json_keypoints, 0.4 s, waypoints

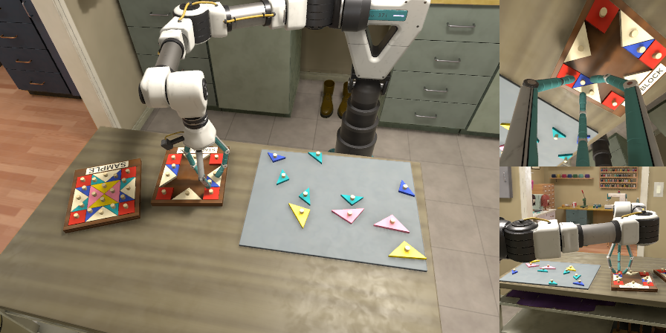R 574 -427 42, 0 0 -100, -98 -20 0, 36, tips 0 -25 199, 21 12 199, -21 12 199. Base. Camera 1143 -126 758, -65 -21 -73, -23 97 -7
{"arm": {"points": [574.4, -426.7, 162.4, 601.6, -421.4, 42.4, 546.8, -432.5, 42.5], "thumb": [0.0, -25.1, 199.1], "index": [20.8, 11.9, 199.1], "middle": [-20.7, 12.1, 199.2]}, "base": [0.0, 0.0, 0.000]}

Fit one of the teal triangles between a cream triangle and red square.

{"arm": {"points": [567.4, -277.9, 188.1, 590.1, -260.6, 68.1, 544.7, -295.6, 68.2], "thumb": [0.0, -25.6, 199.1], "index": [21.5, 12.2, 199.1], "middle": [-21.4, 12.4, 199.1]}}
